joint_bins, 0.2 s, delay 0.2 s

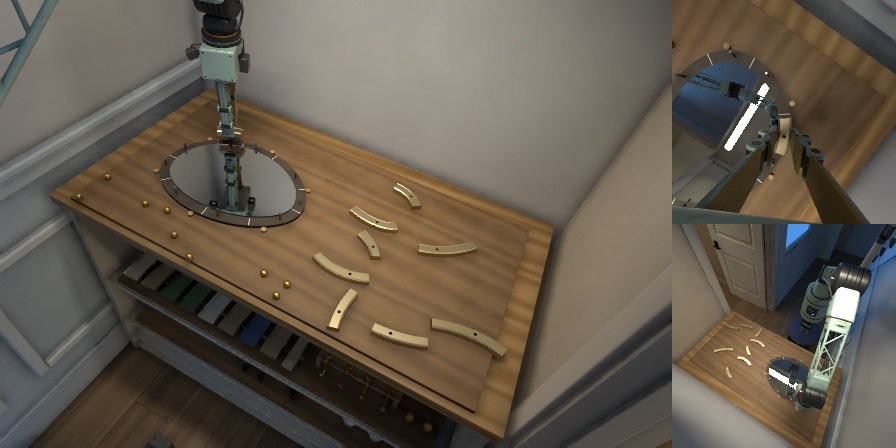R joints -13 56 72 0 52 -102, 967 218 81, 0 0 -100, 90 43 0, 26. Torso joints 142. Base. Camera 168 -455 817, 63 25 -73, 47 -88 10

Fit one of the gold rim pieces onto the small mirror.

128 129 129 128 127 126 23 128 128 128 128
